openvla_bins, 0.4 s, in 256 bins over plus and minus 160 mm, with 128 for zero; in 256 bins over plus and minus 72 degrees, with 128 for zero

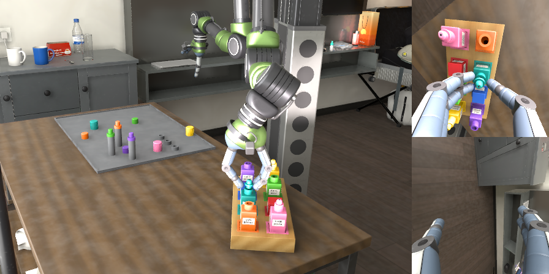R -74 -363 2192, -34 52 78, -39 -84 39, 126, tips 0 -75 146, 12 74 147, -12 74 147. L 97 102 1030, 8 93 36, -100 5 8, 21, tips 0 20 145, 12 -18 146, -12 -19 147. Base. Camera 574, 2 -93 -36

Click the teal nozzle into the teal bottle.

128 128 128 128 128 128 255 128 128 128 128 128 128 128 128 128 127 125 127 128 129 126 45 128 128 128 128 128 128 128 128 128 128 128 128
